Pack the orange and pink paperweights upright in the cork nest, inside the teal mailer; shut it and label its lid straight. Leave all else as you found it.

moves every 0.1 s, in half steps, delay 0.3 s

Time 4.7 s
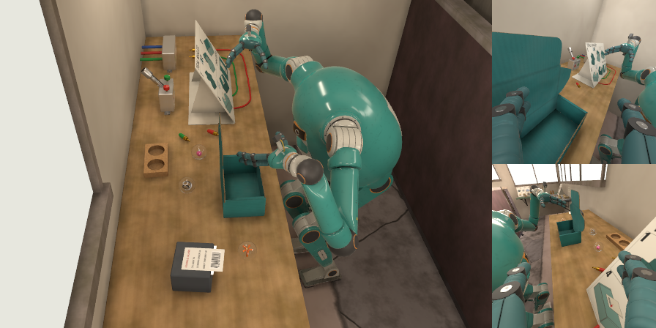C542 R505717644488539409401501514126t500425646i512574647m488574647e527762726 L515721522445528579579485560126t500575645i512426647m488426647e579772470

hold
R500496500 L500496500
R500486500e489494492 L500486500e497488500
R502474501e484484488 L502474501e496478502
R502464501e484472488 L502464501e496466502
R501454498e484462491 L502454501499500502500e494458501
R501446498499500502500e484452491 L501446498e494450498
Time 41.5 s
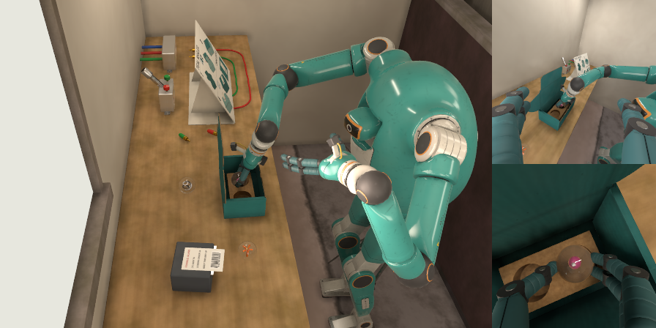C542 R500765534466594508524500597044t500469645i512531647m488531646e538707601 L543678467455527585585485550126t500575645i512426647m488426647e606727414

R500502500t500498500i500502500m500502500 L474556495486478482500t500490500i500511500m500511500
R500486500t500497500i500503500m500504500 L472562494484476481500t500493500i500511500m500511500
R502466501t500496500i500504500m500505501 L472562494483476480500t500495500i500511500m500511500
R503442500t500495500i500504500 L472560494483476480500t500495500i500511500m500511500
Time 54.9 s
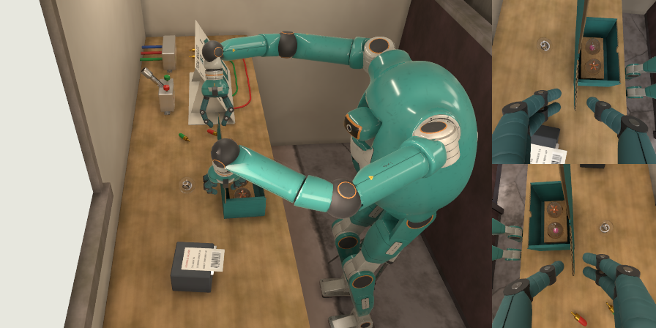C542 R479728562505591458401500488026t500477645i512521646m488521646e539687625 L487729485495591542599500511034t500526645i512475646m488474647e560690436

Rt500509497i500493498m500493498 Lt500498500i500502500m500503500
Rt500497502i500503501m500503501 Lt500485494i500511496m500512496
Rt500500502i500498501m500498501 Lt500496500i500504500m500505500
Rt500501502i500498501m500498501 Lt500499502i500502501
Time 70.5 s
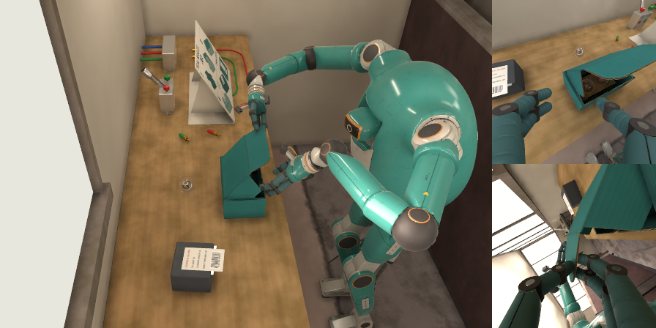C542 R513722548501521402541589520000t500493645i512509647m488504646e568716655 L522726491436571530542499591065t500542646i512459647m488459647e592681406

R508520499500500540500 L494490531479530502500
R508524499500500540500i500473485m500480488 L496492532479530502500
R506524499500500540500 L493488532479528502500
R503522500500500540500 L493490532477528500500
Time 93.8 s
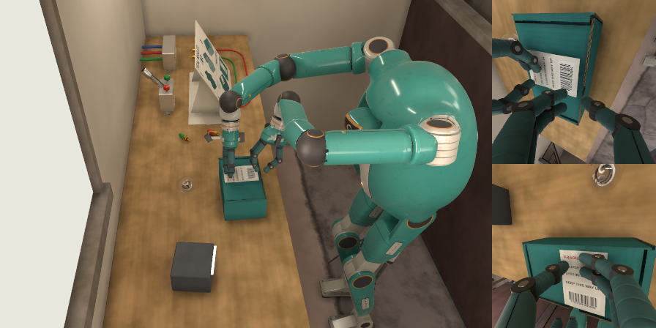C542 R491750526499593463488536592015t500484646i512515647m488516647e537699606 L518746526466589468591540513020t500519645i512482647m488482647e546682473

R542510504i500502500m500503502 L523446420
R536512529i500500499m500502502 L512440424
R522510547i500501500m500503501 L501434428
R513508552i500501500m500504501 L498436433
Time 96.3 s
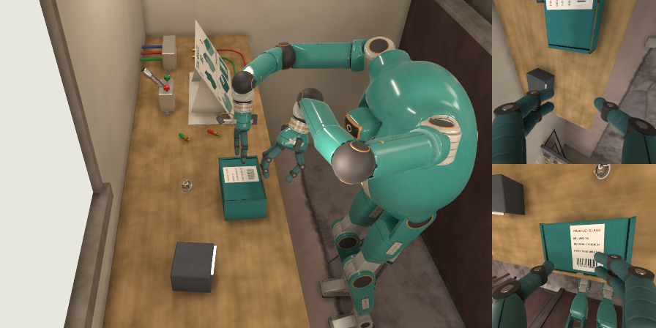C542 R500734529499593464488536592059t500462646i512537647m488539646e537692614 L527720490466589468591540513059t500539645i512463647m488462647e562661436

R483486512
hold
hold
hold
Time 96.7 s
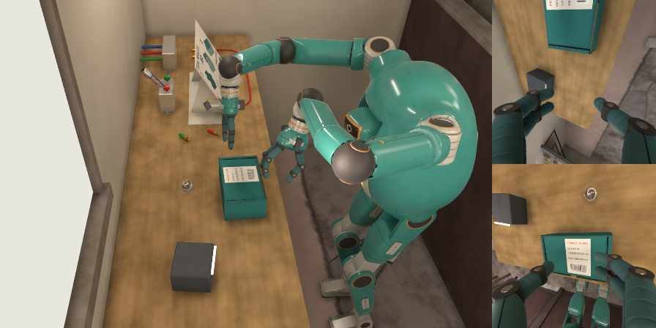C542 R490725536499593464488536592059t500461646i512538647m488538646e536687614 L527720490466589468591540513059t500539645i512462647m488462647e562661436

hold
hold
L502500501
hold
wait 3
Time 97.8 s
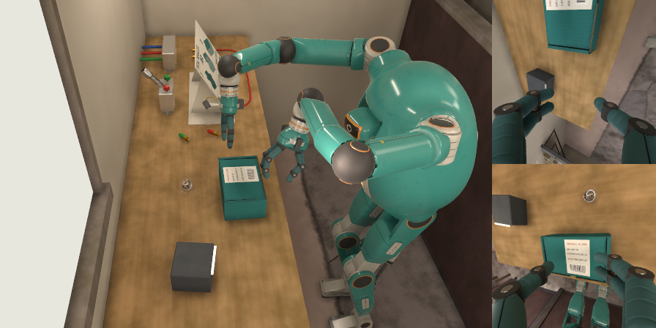C542 R490725536499593464488536592059t500461646i512538647m488538646e536687614 L527720490466589468591539513059t500539645i512462647m488462647e562661436

hold
hold
hold
hold
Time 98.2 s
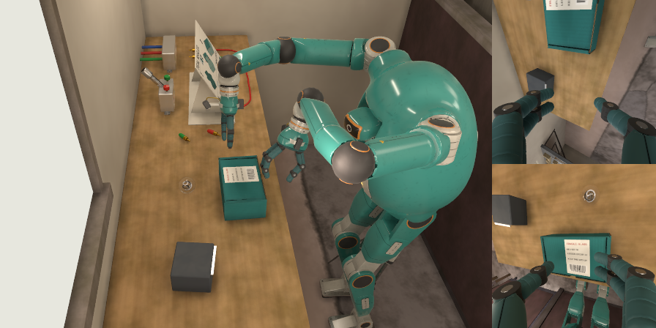C542 R490725536499593464488536592059t500461646i512538647m488538646e536687614 L527720490466589468591539513059t500539645i512462647m488462647e562661436

done
